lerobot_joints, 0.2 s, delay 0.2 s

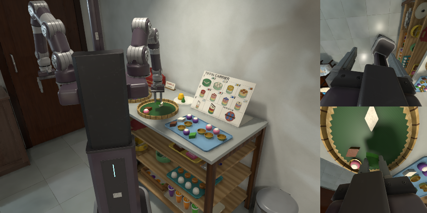R joints 27 31 72 63 -1 15 -14, 352 -339 93, -1 0 -100, -21 -98 0, 30. L joints 35 21 23 118 0 18 -19, 314 364 269, 0 0 -100, 27 -96 0, 94. Torso joints 879. Base. Camera -1199 -86 790, 89 -15 -43, -18 -98 -3
{"right_j1.pos": 27.0, "right_j2.pos": 30.8, "right_j3.pos": 72.0, "right_j4.pos": 62.8, "right_j5.pos": -1.3, "right_j6.pos": 15.2, "right_j7.pos": -13.5, "right_grip.pos": 32, "left_j1.pos": 34.8, "left_j2.pos": 21.3, "left_j3.pos": 23.0, "left_j4.pos": 118.0, "left_j5.pos": 0.0, "left_j6.pos": 18.0, "left_j7.pos": -19.3, "left_grip.pos": 100, "t1.pos": 879.3, "forward.pos": 0.0, "left.pos": 0.0, "turn_left.pos": 0.0}

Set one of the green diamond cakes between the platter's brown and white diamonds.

{"right_j1.pos": 17.5, "right_j2.pos": 46.3, "right_j3.pos": 60.9, "right_j4.pos": 49.6, "right_j5.pos": 1.1, "right_j6.pos": 23.4, "right_j7.pos": -17.0, "right_grip.pos": 32, "left_j1.pos": 34.8, "left_j2.pos": 21.1, "left_j3.pos": 23.0, "left_j4.pos": 118.1, "left_j5.pos": 0.1, "left_j6.pos": 18.0, "left_j7.pos": -19.4, "left_grip.pos": 100, "t1.pos": 879.2, "forward.pos": 0.0, "left.pos": 0.0, "turn_left.pos": 0.0}
